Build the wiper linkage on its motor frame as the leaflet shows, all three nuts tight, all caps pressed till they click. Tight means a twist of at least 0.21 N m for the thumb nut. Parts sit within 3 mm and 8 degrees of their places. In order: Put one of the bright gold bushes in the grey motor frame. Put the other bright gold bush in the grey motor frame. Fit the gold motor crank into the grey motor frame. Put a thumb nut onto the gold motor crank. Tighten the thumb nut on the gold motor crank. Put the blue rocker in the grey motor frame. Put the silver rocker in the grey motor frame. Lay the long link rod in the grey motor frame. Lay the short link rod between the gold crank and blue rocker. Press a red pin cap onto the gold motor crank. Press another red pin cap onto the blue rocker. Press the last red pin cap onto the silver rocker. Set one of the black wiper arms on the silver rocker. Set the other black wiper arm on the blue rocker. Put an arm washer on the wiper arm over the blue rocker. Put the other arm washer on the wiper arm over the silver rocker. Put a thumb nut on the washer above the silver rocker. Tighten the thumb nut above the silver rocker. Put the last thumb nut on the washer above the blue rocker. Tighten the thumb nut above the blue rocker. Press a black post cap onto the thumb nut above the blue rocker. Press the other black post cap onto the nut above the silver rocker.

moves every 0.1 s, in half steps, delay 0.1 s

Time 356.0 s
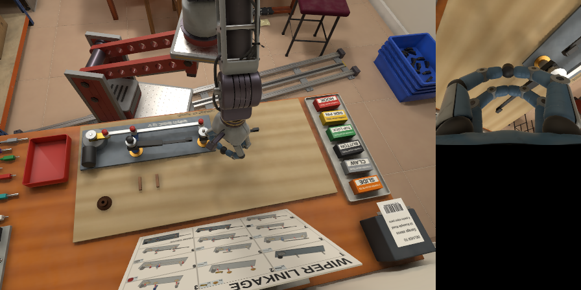C563 R513654333500600499421501561014t518485630i518515630m482505631r482494631e503523398

R459474567
R474484543501504502500
R488494518
hold
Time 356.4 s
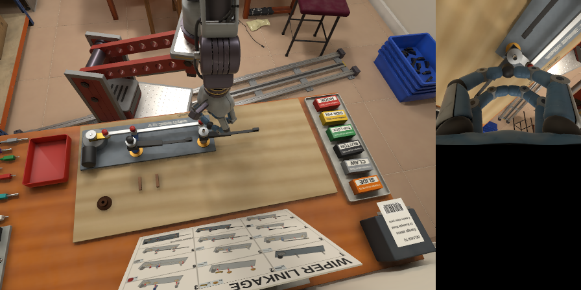C563 R504649347500600499423501563014t518485630i518515630m482505631r482494631e498515410

hold
hold
R488504494
R479508490
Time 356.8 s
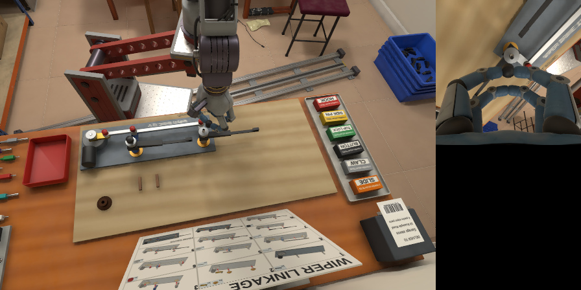C563 R504649348500600500423500564014t518485630i518515630m482505631r482494631e498515410

R479512490
R489516495
R496518498
R499520498
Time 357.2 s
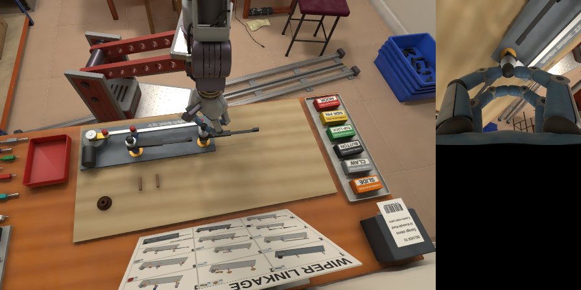C563 R500651346500600500423500564014t518485630i518515630m482505631r482494631e497517408

R500512500
hold
hold
hold
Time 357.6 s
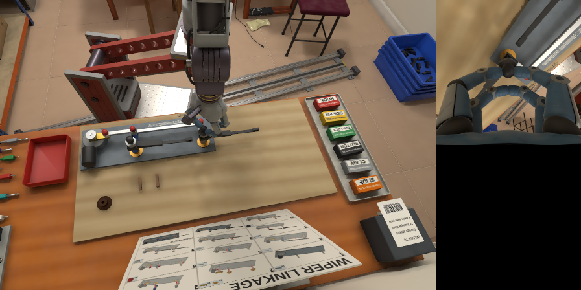C563 R500653346500600500423500564014t518485630i518515630m482505631r482494631e497518406

R500506500t500510495i500485492m500484489r500516490
R500510500t500514492i500481488m500480485r500520485
R500512500i500480488
R500514500t500514492i500479488m500479484r500521485
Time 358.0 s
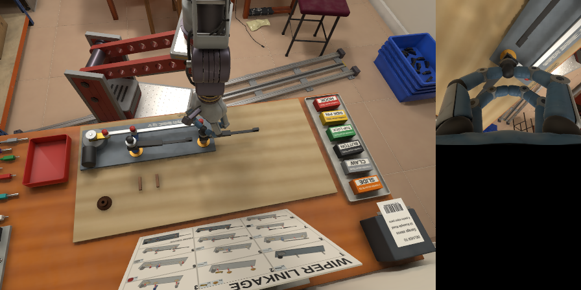C563 R500654346500600500423500564014t518485630i518515630m482505631r482494631e497518405

R500516500i500480489m500480485
R500514500
R500514500
hold
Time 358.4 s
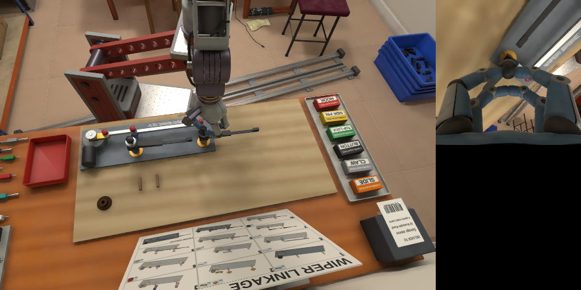C563 R500655346499600499423500564014t518486629i518515629m482504631r482494630e497518405

hold
hold
R500502500
R500496500
R500492500
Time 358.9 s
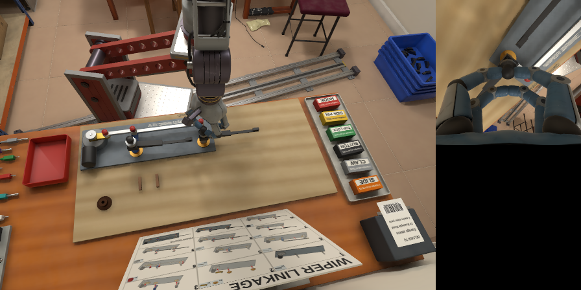C563 R500655346499600500423500564014t518486630i518515629m482504631r482494630e497518405

R500490500
R500490500
R500494500
hold
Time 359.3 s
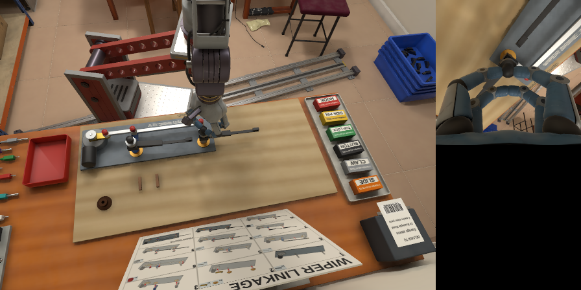C563 R500654346500600500423500564014t518485631i518515630m482504631r482494630e497518405

hold
Rt500508495i500489494m500489493r500511493
Rt500499500i500499500m500499500r500501500
Ri500501500m500501500r500500501
Rr500499500
Rt500500499i500500499m500500499
